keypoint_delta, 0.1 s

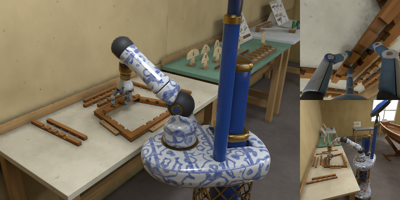R -152 743 1583, -9 99 6, -78 -11 61, 61, tips 0 -6 146, 47 28 147, -47 26 147. Base. Camera 791, 0 42 91, 100 1 0

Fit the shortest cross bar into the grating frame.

R500502500488499509511502491t500510495i494491500m506490500 B500500500
